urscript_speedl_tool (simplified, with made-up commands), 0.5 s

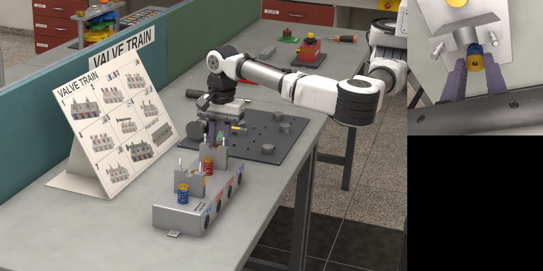R 63 700 1594, 0 100 1, -93 0 37, 24. Base. Camera 1671, 1 39 92, 100 -3 0

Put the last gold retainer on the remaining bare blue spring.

speedl(in_tool([-0.001, -0.001, 0.004, 0.00, 0.00, 0.00]), a=5)
rq_move(174)
set_base([0.000, 0.000, 0.000])
